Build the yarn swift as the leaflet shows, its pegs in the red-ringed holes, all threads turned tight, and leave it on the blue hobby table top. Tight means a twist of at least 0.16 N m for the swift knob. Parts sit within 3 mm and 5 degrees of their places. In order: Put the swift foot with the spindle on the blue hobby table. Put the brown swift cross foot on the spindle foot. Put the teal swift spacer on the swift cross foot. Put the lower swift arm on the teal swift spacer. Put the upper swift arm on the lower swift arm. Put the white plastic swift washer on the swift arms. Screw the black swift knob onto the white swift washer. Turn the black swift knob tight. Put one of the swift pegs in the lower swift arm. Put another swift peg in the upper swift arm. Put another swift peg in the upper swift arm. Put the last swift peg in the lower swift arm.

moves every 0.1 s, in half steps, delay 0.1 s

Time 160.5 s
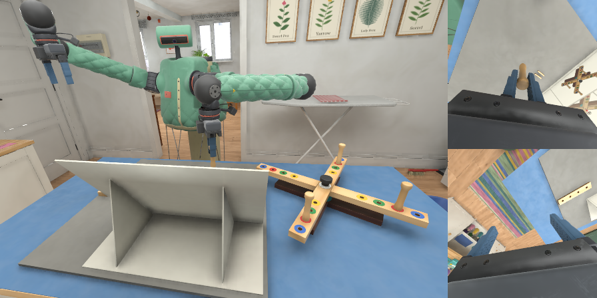C524 R348517455500600500587500450110e279480557 L494578413499600500527501404020e594536493

L614500505500494500500
L614502507500494500500e543510571
Re493508508 L616504507500494500500e539514571
L614506505500494500500
L606506502500494500500
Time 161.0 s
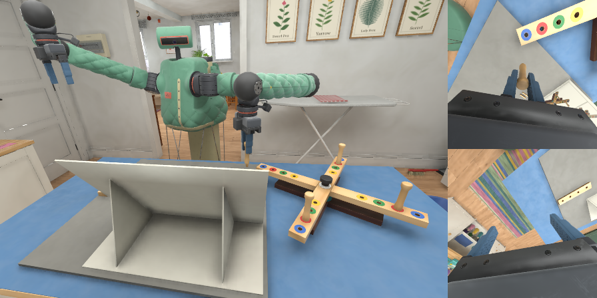C524 R348517456500600500587500450110e279481557 L525577415499600500532500405020e605538513

L594512503
L564514501500496498500
L538514499
hold
hold
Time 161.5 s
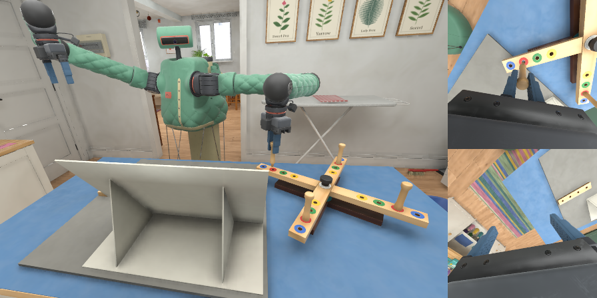C524 R348517456500600500587500450110e279481557 L543579416499600500536500407020e609538522

L500504498
hold
hold
hold
L498506494
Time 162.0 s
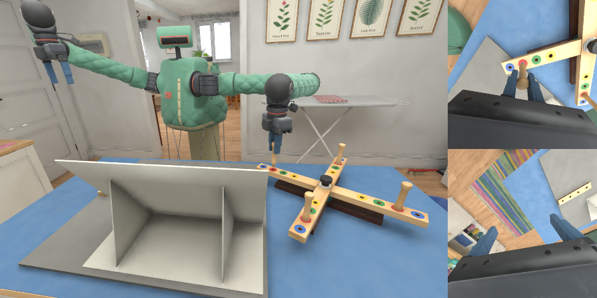C524 R348517456500600500587500450110e279481557 L543579416500600500536500407020e609538522

hold
L498504496
hold
hold
Re494502506 L502512498e500508500
L502520496502500500500
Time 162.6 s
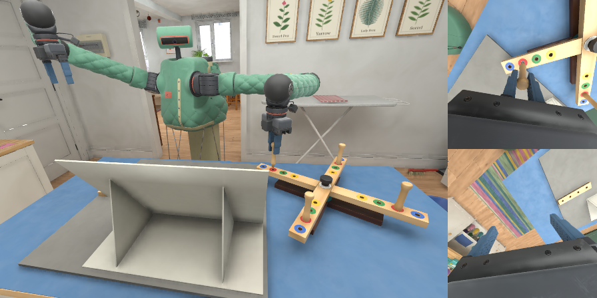C524 R348517456500600500587500450110e279481557 L543580416500600500535500407020e609538522

L500520496
L500518498
L502518498
L502520496
L498518496
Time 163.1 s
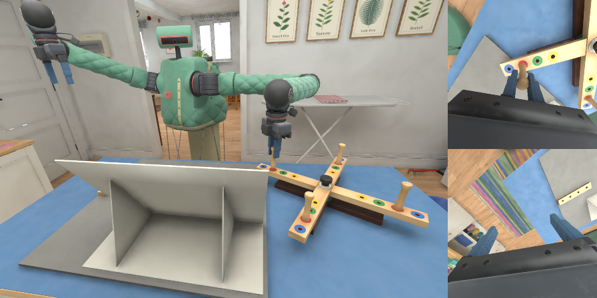C524 R348517456500600500587500450110e279481557 L543584416500600501535501407020e609539522

L496516494
hold
hold
hold
hold
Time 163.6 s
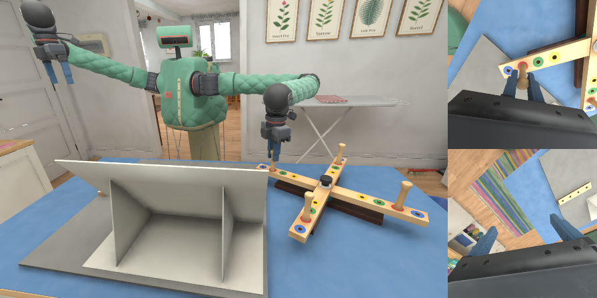C524 R348517456500600500587500450110e279481557 L542586416500600501535501407020e609538521

L502504498500500500525
hold
L500504496
hold
L500500498
L502478498
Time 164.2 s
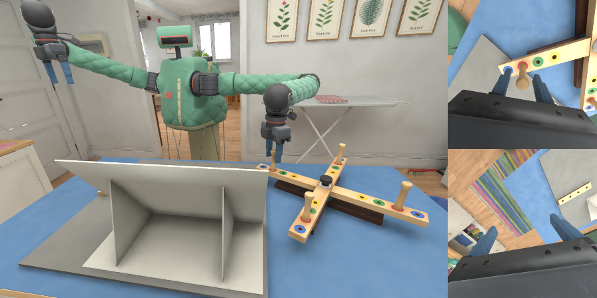C524 R348517456500600500587500450110e279481557 L542586415500600500535500406045e609538521

L502454498
L500442496
L500444498
L495458508
L488468521
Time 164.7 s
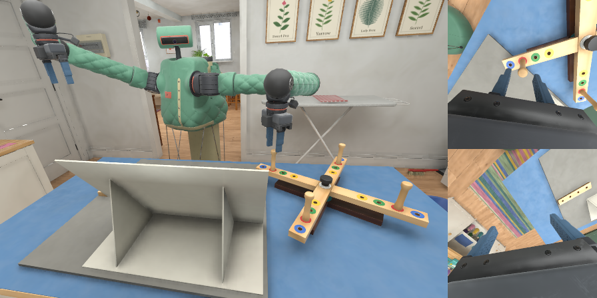C524 R348517456500600500587500450110e279481557 L543574416500600500535500406045e608538520

L479464541e503510514
L470450558
L463442569
L463444569
L470454556
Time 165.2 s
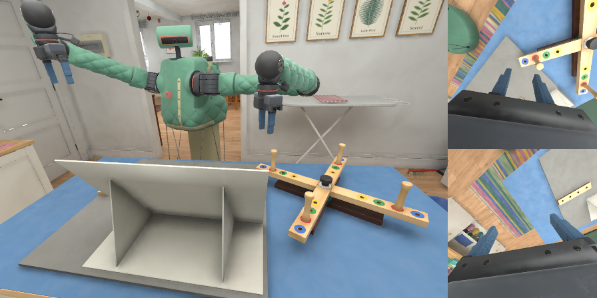C524 R348517456500600500587500450110e279481557 L535560430500600500535500406045e610539525

L479470537
L489488517
hold
L500502498
hold
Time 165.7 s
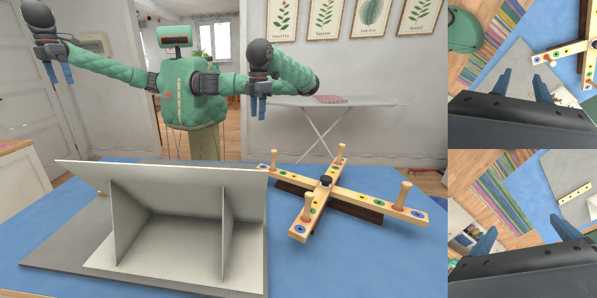C524 R348517455500600500587500450110e279481557 L531554438500600500536500407045e610539526

hold
L500504496
hold
hold
hold
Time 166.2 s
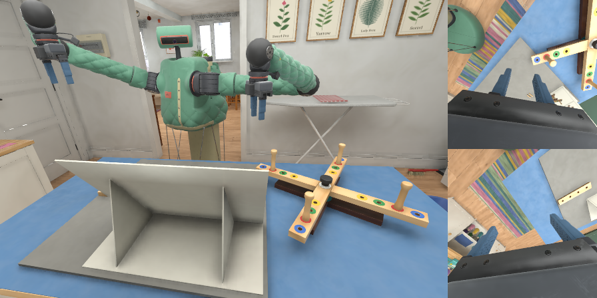C524 R348517456500600500587500450110e279481557 L531554438500600500535500407045e610539526

hold
hold
hold
hold
hold
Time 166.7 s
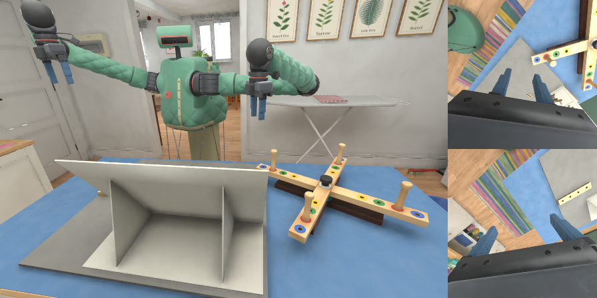C524 R348517456500600500587500450110e279481557 L531554438500600500535501407045e610539526

done
